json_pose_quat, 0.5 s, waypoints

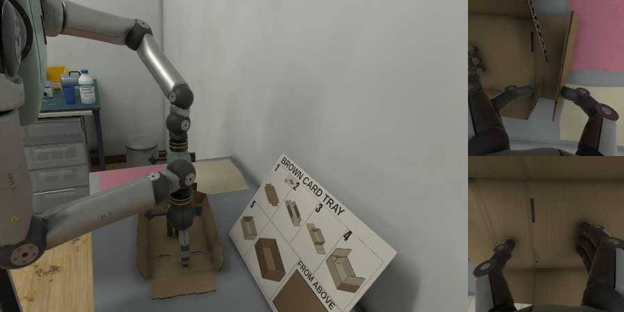R 398 -105 19, 1 1 -100, 11 99 1, 105, tips 0 -62 145, 23 61 146, 0 61 146, -23 60 147. L 452 109 60, -1 -11 -99, 20 97 -11, 41, tips 0 32 129, 23 -103 129, 0 -28 130, -23 -101 131. Base. Camera 202 -793 670, 39 80 -45, 91 -41 8
{"right": {"position": [0.398, -0.105, 0.019], "rotation": [0.004, 0.056, 0.998, 0.003], "gripper": 0.105, "thumb": [0.000, -0.062, 0.145], "index": [0.023, 0.061, 0.146], "middle": [0.000, 0.061, 0.146], "ring": [-0.023, 0.060, 0.147]}, "left": {"position": [0.452, 0.109, 0.060], "rotation": [0.002, -0.100, -0.994, 0.054], "gripper": 0.041, "thumb": [0.000, 0.032, 0.129], "index": [0.023, -0.103, 0.129], "middle": [0.000, -0.028, 0.130], "ring": [-0.023, -0.101, 0.131]}, "base": [0.000, 0.000, 0.000]}

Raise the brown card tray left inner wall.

{"right": {"position": [0.393, -0.106, 0.001], "rotation": [0.005, 0.050, 0.999, -0.002], "gripper": 0.090, "thumb": [0.000, -0.054, 0.147], "index": [0.023, 0.055, 0.149], "middle": [0.000, 0.059, 0.147], "ring": [-0.023, 0.061, 0.147]}, "left": {"position": [0.450, 0.091, 0.053], "gripper": 0.038, "thumb": [0.000, 0.027, 0.128], "ring": [-0.023, -0.103, 0.129]}}
